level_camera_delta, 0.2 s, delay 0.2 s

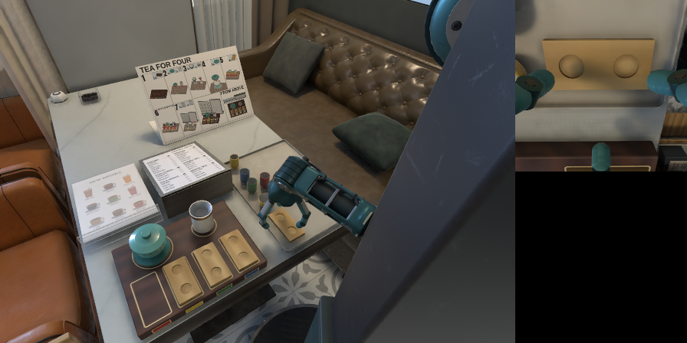R 80 661 510, -1 100 -1, 4 -1 -100, 88, tips 0 -53 153, 45 26 152, -45 26 152. Base. Camera 726, 1 69 72, 100 -2 0

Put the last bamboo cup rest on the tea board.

R529512520501500499501t500500500i500501500m500500500 B500500500
